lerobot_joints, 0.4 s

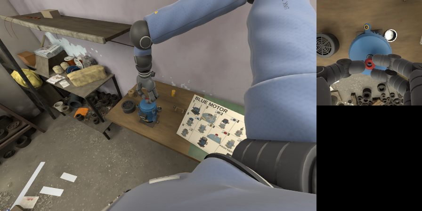R joints 119 34 -115 128 -69 12 -33, 597 -124 220, 2 1 -100, -82 -57 -2, 10, tips 0 -18 158, 15 15 160, -15 13 160. Torso joints 745. Base. Head -20 49. Camera 130 -32 708, 61 -22 -76, -34 -94 0
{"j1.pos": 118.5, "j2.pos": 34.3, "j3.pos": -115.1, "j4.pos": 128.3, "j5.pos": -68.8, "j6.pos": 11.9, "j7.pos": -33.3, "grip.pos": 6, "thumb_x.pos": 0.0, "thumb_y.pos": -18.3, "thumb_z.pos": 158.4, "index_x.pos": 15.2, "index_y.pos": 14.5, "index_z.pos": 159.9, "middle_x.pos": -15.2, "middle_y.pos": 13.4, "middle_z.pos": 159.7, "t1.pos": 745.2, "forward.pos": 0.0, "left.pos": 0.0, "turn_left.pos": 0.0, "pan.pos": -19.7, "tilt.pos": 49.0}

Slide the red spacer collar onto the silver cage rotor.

{"j1.pos": 118.3, "j2.pos": 34.7, "j3.pos": -115.1, "j4.pos": 128.7, "j5.pos": -68.5, "j6.pos": 11.0, "j7.pos": -33.3, "grip.pos": 0, "thumb_x.pos": 0.0, "thumb_y.pos": -13.4, "thumb_z.pos": 156.0, "index_x.pos": 15.2, "index_y.pos": 9.3, "index_z.pos": 156.8, "middle_x.pos": -15.2, "middle_y.pos": 9.6, "middle_z.pos": 157.4, "t1.pos": 745.2, "forward.pos": 0.0, "left.pos": 0.0, "turn_left.pos": 0.0, "pan.pos": -19.7, "tilt.pos": 48.9}
